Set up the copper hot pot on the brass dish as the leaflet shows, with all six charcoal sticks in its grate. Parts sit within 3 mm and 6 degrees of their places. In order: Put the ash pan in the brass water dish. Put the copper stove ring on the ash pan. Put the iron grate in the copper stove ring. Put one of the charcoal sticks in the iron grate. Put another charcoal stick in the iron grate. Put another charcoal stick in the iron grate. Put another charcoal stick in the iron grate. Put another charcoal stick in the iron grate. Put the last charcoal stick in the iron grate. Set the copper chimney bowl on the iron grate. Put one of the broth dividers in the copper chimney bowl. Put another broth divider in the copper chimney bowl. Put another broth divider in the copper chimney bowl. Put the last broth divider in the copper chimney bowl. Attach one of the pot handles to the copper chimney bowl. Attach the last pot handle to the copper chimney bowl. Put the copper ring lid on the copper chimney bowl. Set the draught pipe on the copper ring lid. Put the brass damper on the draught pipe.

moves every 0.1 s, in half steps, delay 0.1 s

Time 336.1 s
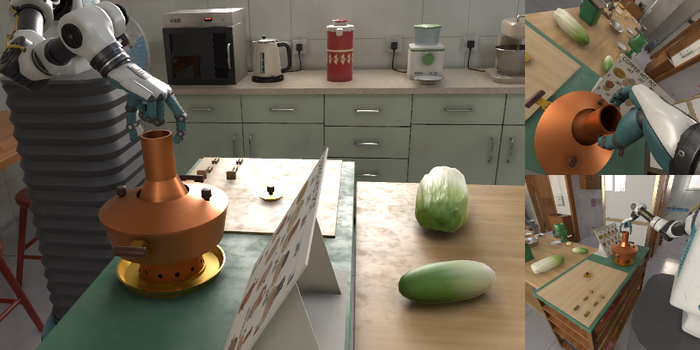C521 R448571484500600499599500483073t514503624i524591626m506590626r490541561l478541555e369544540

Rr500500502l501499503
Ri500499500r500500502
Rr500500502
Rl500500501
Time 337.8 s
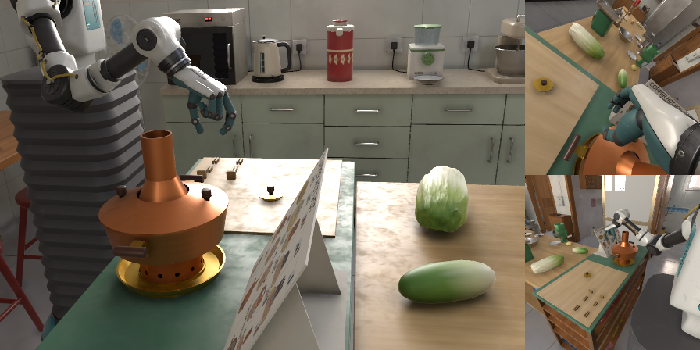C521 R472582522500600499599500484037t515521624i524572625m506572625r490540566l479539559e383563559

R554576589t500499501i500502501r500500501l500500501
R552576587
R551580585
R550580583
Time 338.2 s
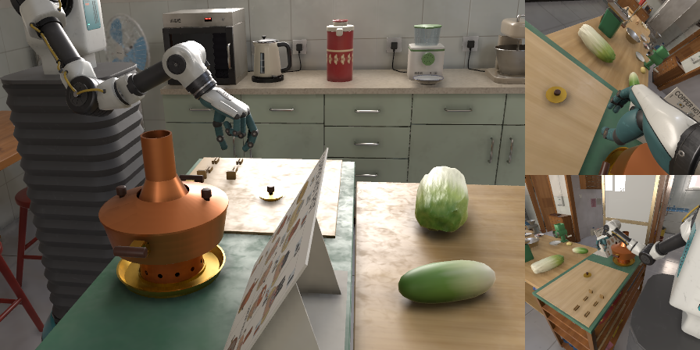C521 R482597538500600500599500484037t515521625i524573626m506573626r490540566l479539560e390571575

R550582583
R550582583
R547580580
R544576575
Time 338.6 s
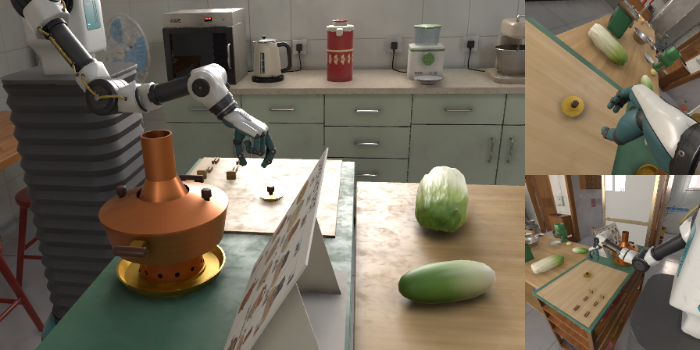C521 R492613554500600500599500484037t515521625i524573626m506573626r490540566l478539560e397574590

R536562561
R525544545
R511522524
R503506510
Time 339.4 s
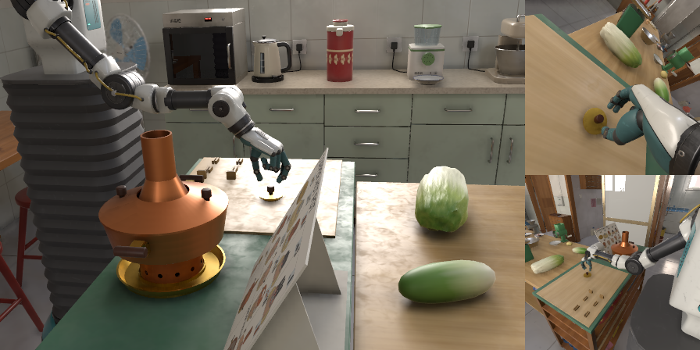C521 R500627567500600500599500484037t515521625i524573626m506573626r490540566l478539560e403572599

R501538518
R500544516t500506500i500493500m500494500
R500528508t500505500i500493500m500494500
R499512502t500505500i500493500m500494500
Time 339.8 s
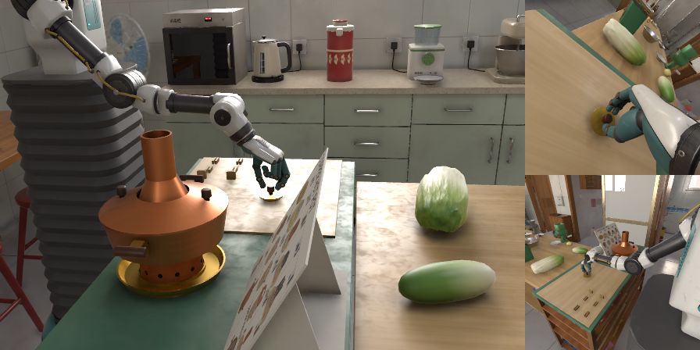C521 R501634569500600501599500483024t515527625i524566626m506567626r490540566l478539560e404572601

Rt500505500i500493500m500494500
Rt500505500i500493500m500494500
Rt500501499i500498499m500494499
Rt500504499i499496499m500498499
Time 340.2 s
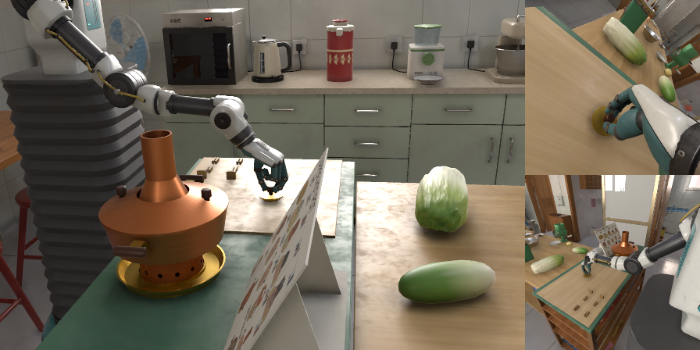C521 R501635569500600500599500483014t515531625i524559627m506560626r490540566l478539560e404571601

Rt501512496i499494497m500496497r500500498l500500499
Rt502519494i498491497m499494497r500500497l501500497
Rt501516495i499493497m499494497
Rr500500497l501501497
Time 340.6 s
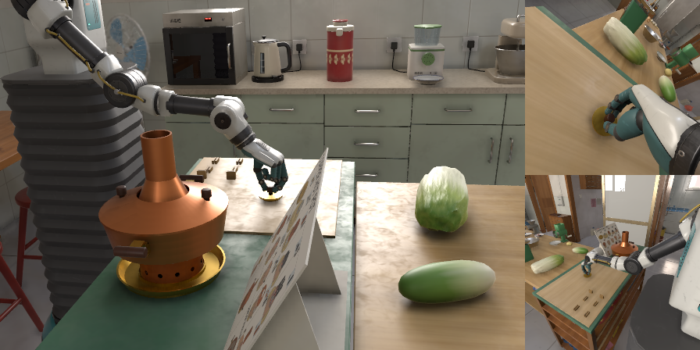C521 R501636569500600501599500483011t515532624i524558626m506559625r490540564l479539558e404571601

R498494501i499492498r500500497l501500498
R498488501m500493497l500500498
R498480499t502515496r500500497l500500498
R492462492i498493497l500500498
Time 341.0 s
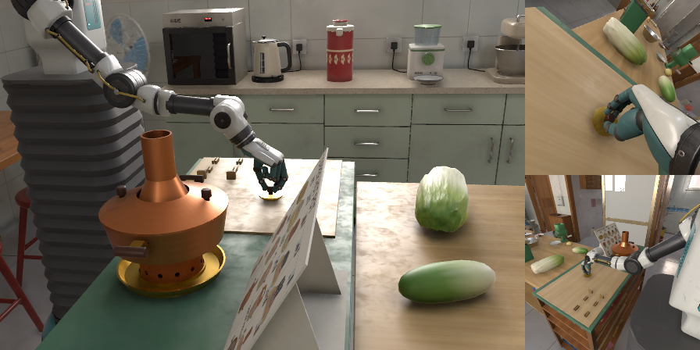C521 R501635569500600501599500483011t515532624i525557626m506559625r490540561l479540555e404571601

R484442480r500501497l500501498
R473420462t502516495i498492497l500501498
R465404448t502518494i498491497m500492496l500501498
R457396435t502519493m500491496r499501499
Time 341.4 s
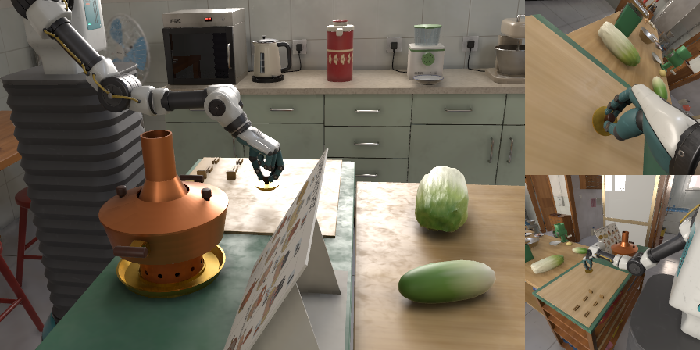C521 R497624564500600500599500483011t515533624i524557626m506559625r490541558l479541552e401574598

R454398432l500501499
R453400428i497490496
R452402426r500501499
R451402422
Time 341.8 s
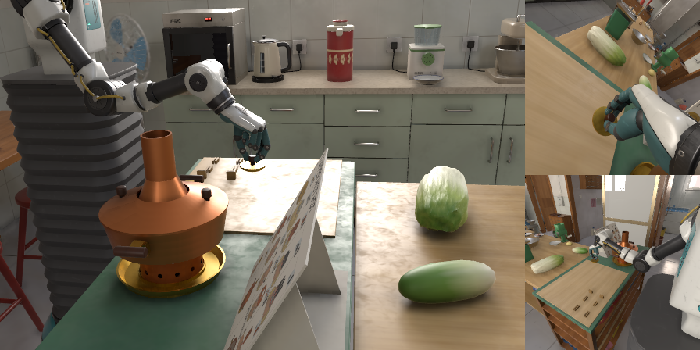C521 R489606550500600500599500483010t515533624i524557626m506560625r490542557l478542551e395575587

R451404422
R449406421
R448408419
R446412418
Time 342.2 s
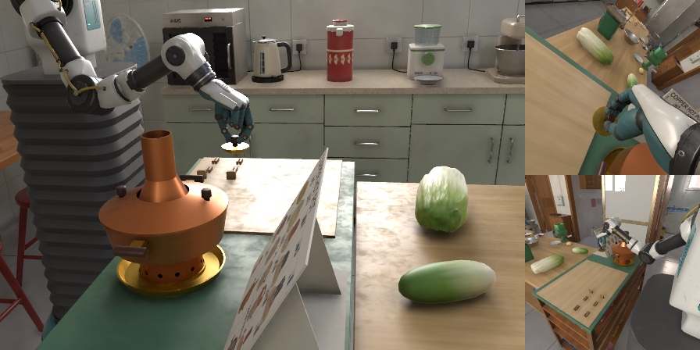C521 R480588535500600500599500483011t515533624i524557626m506560625r490542556l478542551e390570572

R445412416
R445414414
R445418414
R442422410
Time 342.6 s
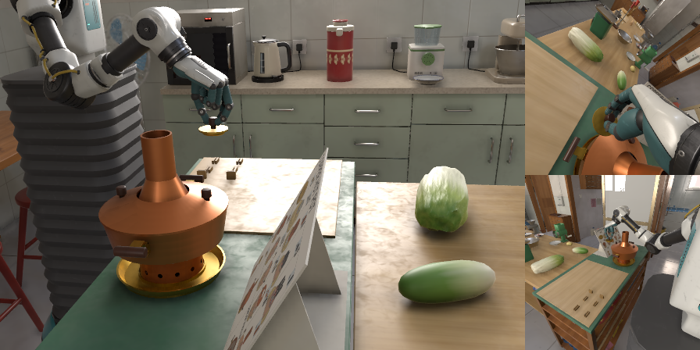C521 R470573518500600500599500483011t515533624i524557626m506560625r490542556l478542551e384560557

R442426410
R438432405
R436440404
R436460404
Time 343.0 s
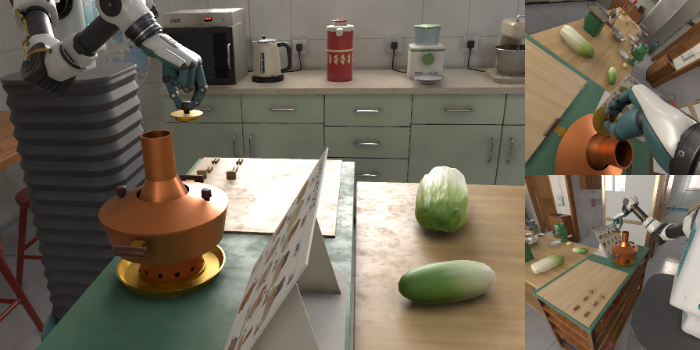C521 R459560500500600501599500483011t515533624i524557626m506560625r490542556l478542551e378548546

R437480410
R452508434
R471524464498500501500
R489524489
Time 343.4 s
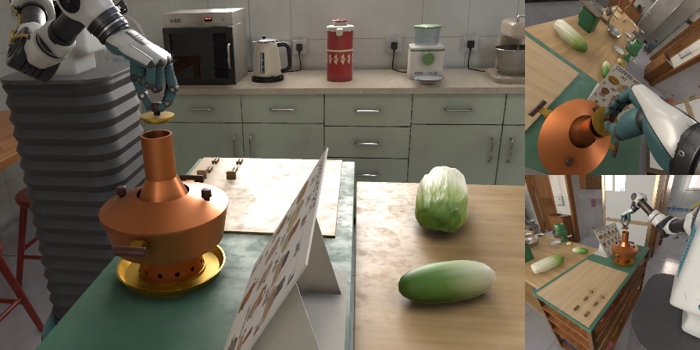C521 R449558485500600501599500483011t515533624i524557626m506560625r490542556l478542551e374539540

hold
hold
hold
hold
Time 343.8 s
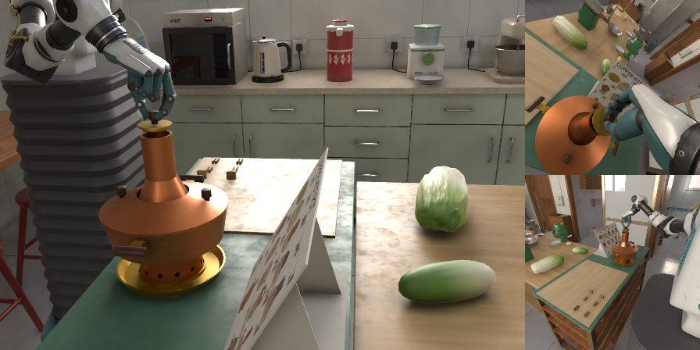C521 R448561483500600500599500483011t515533624i524557626m506560625r490542556l478542551e373540540

R498502507502500499500t503516495i498491497m500492497r500501499
R498508507504500499500t502513496i499493497m500494497
R496514507t502511497i499494498m500495498
R497512505t501509498i499494498
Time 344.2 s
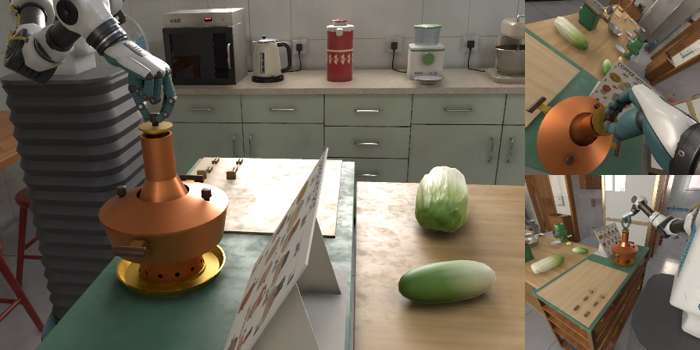C521 R448562484500600502599500483011t515533624i524558626m506560625r490543556l478542551e372540540

R497510505t501508498i499495498m500496498
R499506504t501508498r500500501
R497504505t501507498i499496499l500500501
Rm500497499
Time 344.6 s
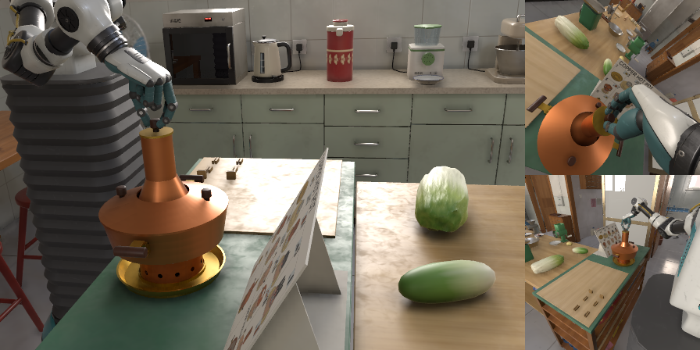C521 R448565484500600502599500483012t515532625i524558625m506560625r490543556l478542551e371541540

Rr500499501l501499501
Rt501506499r500499502l501499501
Rl501499501
Rt501503499i499498499m500498499r500501500
R499494502t500501500i500501500m500501500r500501499l499501499
Rt500498500i500502500m500502500
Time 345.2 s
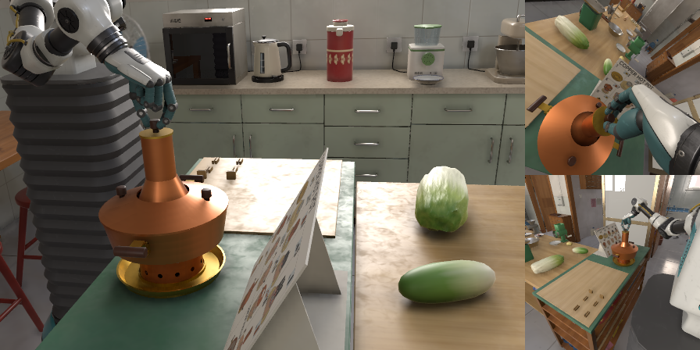C521 R448565484500600502599500483012t515531625i524558626m506560625r490542558l479541553e371541540

R499492502t500496500i500504500m500504500r500500499
R497482505t500490500i501514500m500510500r500499501l500500501
R497466505t500479499i500523499m500519500r500498503l501498505
R493446498t500471499i499525500m500525500r500499503l501499504
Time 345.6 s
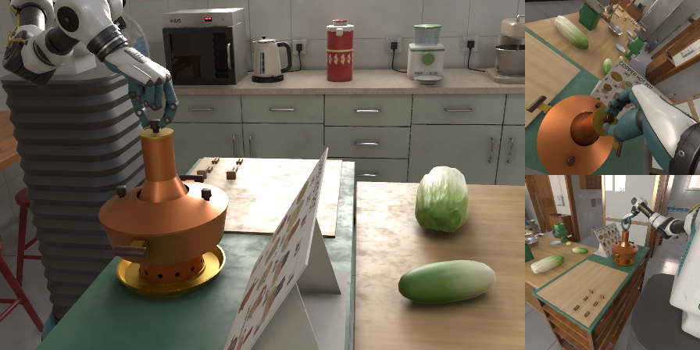C521 R448564484500600502599500483022t515527625i524563626m506565625r490542557l477542552e372541540

R484432486t500478500i499523500m500523500r500497504
R468428467t500488500r500499505l501499503
R452432449
R443446439r500501504l501499503
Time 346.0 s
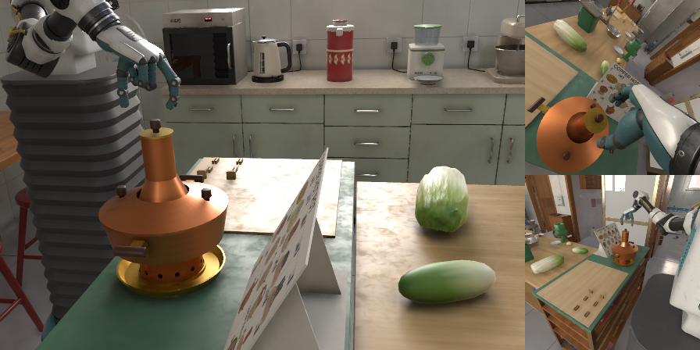C521 R446554481500600502599500483078t515499625i524593626m506592626r490539562l478540556e375535539

R440462436r500500502
R447478446l500500501
R463486465
R479492483
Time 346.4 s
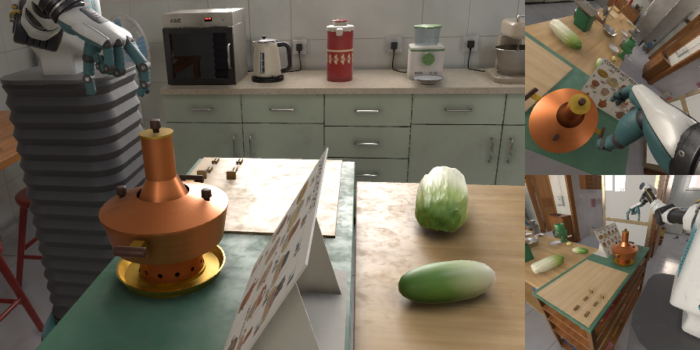C521 R436546468501600502599500483080t515499625i524594626m506594626r490540566l479539559e380521538

R489494499
hold
hold
hold
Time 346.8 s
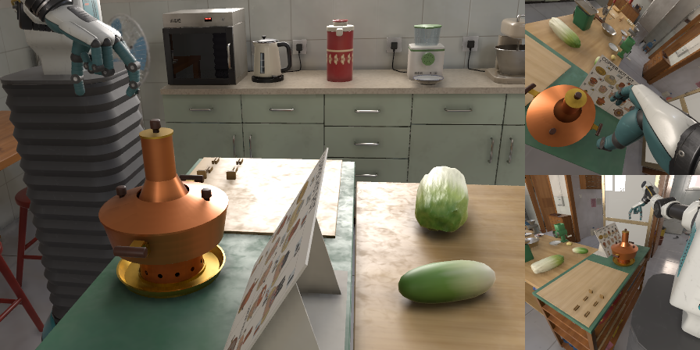C521 R434545465500600502599500483080t515499625i524594626m506594626r490540566l479539559e383515539

hold
hold
hold
hold
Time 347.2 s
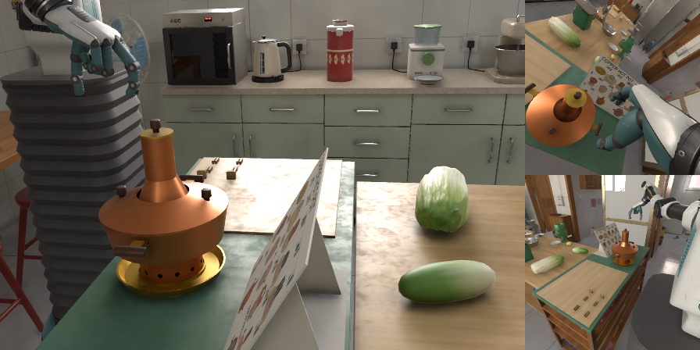C521 R433545465500600502599500483080t515499625i524594626m506594626r490540566l479539559e383515539

hold
hold
hold
hold
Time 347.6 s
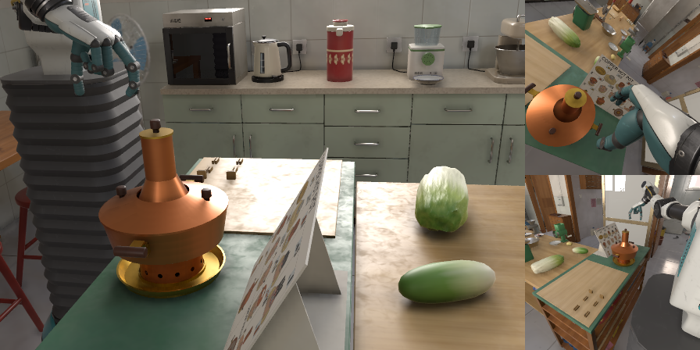C521 R434545465500600502599500483080t515499625i524594626m506594626r490540566l479539559e383515539

done
